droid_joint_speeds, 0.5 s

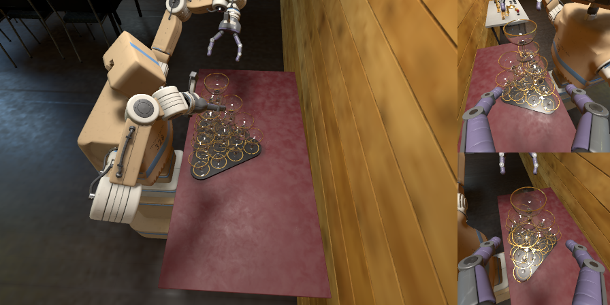R joints 155 38 -86 108 -51 41 -139, 321 -51 446, 25 70 -67, 94 -33 0, 111, tips 0 -64 146, 0 63 147. L joints 163 48 -145 80 4 96 -168, 362 260 418, -20 -76 -62, -97 25 0, 109, tips 0 63 146, 0 -62 147. Torso joints 306. Base. Camera 425 -616 1009, -3 55 -84, 100 5 0

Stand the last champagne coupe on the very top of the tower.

[-0.06, 0.45, 0.06, 0.28, 0.01, 0.05, -0.10, 0.11, 0.000, 0.000, 0.000, 0.000, 0.000, 0.000, 0.00, 0.00, 0.00, 0.00, 0.00, 0.00, 0.00, 0.13, 0.000, 0.000, 0.000, 0.000, 0.000, 0.000, 0.000, 0.000, 0.000, 0.000]
